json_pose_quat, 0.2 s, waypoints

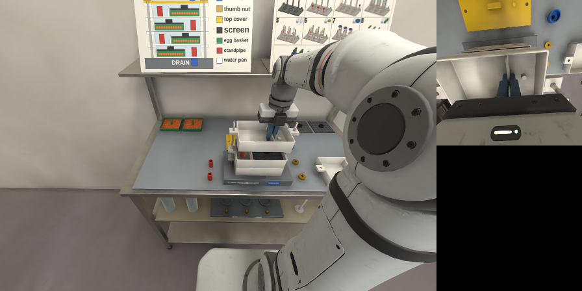R 452 -23 202, -2 0 -100, 1 -100 0, 4. Base. Head 1 43. Camera 6 152 572, 73 2 -68, 2 -100 0
{"arm": {"position": [0.452, -0.023, 0.202], "rotation": [0.001, 1.000, 0.004, -0.008], "gripper": 0.004}, "base": [0.000, 0.000, 0.000], "head": [0.025, 0.752]}

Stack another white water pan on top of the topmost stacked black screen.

{"arm": {"position": [0.452, -0.023, 0.175], "rotation": [0.000, 1.000, 0.004, -0.008], "gripper": 0.000}}
